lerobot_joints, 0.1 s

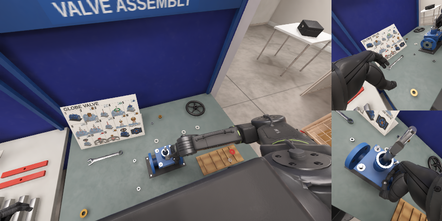R joints 37 50 -90 124 25 -70 87, 282 -123 137, -42 12 -90, 91 0 -42, 7, tips 15 24 91, 15 51 92, 6 38 52, -9 36 47, -19 35 43. L joints -54 36 51 106 107 -71 -51, 226 444 259, -1 -40 -92, -93 34 -14, 47, tips 13 -10 104, 20 -69 105, 5 -69 105, -8 -34 55, -18 -33 50. Torso joints 941. Base. Head -18 53. Camera 123 -22 803, 57 -19 -80, -31 -95 0
{"right_j1.pos": 36.5, "right_j2.pos": 50.3, "right_j3.pos": -90.3, "right_j4.pos": 123.8, "right_j5.pos": 25.3, "right_j6.pos": -69.7, "right_j7.pos": 87.4, "right_grip.pos": 9, "right_thumb_x.pos": 15.3, "right_thumb_y.pos": 24.4, "right_thumb_z.pos": 90.9, "right_index_x.pos": 14.9, "right_index_y.pos": 50.9, "right_index_z.pos": 92.1, "right_middle_x.pos": 5.7, "right_middle_y.pos": 38.1, "right_middle_z.pos": 52.4, "right_ring_x.pos": -8.9, "right_ring_y.pos": 35.6, "right_ring_z.pos": 46.9, "right_little_x.pos": -18.6, "right_little_y.pos": 35.5, "right_little_z.pos": 42.9, "left_j1.pos": -53.6, "left_j2.pos": 35.8, "left_j3.pos": 50.8, "left_j4.pos": 106.3, "left_j5.pos": 107.1, "left_j6.pos": -70.9, "left_j7.pos": -51.4, "left_grip.pos": 58, "left_thumb_x.pos": 12.6, "left_thumb_y.pos": -9.6, "left_thumb_z.pos": 104.4, "left_index_x.pos": 19.6, "left_index_y.pos": -68.9, "left_index_z.pos": 105.4, "left_middle_x.pos": 5.4, "left_middle_y.pos": -68.6, "left_middle_z.pos": 105.5, "left_ring_x.pos": -8.0, "left_ring_y.pos": -34.0, "left_ring_z.pos": 55.2, "left_little_x.pos": -18.2, "left_little_y.pos": -32.8, "left_little_z.pos": 49.7, "t1.pos": 940.7, "forward.pos": 0.0, "left.pos": 0.0, "turn_left.pos": 0.0, "pan.pos": -18.2, "tilt.pos": 52.9}

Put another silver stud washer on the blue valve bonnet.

{"right_j1.pos": 33.6, "right_j2.pos": 51.0, "right_j3.pos": -91.1, "right_j4.pos": 126.0, "right_j5.pos": 14.7, "right_j6.pos": -69.9, "right_j7.pos": 91.1, "right_grip.pos": 0, "right_thumb_x.pos": 15.5, "right_thumb_y.pos": 31.5, "right_thumb_z.pos": 87.7, "right_index_x.pos": 15.9, "right_index_y.pos": 43.5, "right_index_z.pos": 88.6, "right_middle_x.pos": 5.7, "right_middle_y.pos": 38.2, "right_middle_z.pos": 52.4, "right_ring_x.pos": -9.1, "right_ring_y.pos": 35.8, "right_ring_z.pos": 46.6, "right_little_x.pos": -18.2, "right_little_y.pos": 35.5, "right_little_z.pos": 43.0, "left_j1.pos": -53.6, "left_j2.pos": 35.7, "left_j3.pos": 50.9, "left_j4.pos": 106.4, "left_j5.pos": 107.1, "left_j6.pos": -70.9, "left_j7.pos": -51.4, "left_grip.pos": 57, "left_thumb_x.pos": 12.5, "left_thumb_y.pos": -8.9, "left_thumb_z.pos": 104.1, "left_index_x.pos": 19.6, "left_index_y.pos": -68.7, "left_index_z.pos": 105.4, "left_middle_x.pos": 5.4, "left_middle_y.pos": -68.4, "left_middle_z.pos": 105.5, "left_ring_x.pos": -8.0, "left_ring_y.pos": -33.9, "left_ring_z.pos": 55.6, "left_little_x.pos": -17.4, "left_little_y.pos": -32.4, "left_little_z.pos": 50.1, "t1.pos": 940.7, "forward.pos": -0.1, "left.pos": -0.1, "turn_left.pos": 0.0, "pan.pos": -18.2, "tilt.pos": 52.9}
